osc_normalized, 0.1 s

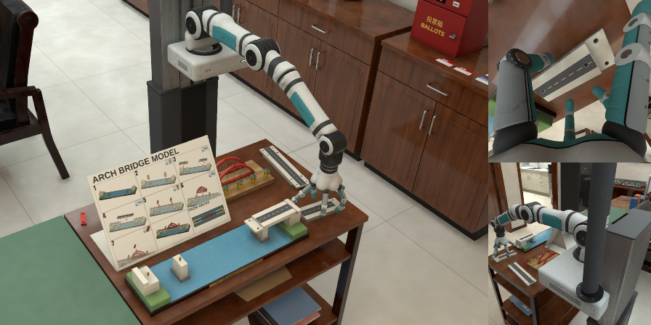R 793 19 34, 0 -1 -100, 99 -12 1, 87, tips 0 -52 147, 109 -35 133, 30 42 146, -30 42 146, -113 -37 129. Base. Camera 1850 -1165 1310, -64 50 -58, 59 81 5

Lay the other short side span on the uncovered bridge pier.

[-0.001, 0.001, -0.032, 0.000, 0.000, 0.000, -0.11, 0.000, 0.000, 0.000, 0.000, 0.000, 0.000, 0.000, 0.000, 0.000, 0.000, 0.000, 0.000, 0.000, 0.000, 0.000, 0.000, 0.000, 0.000]
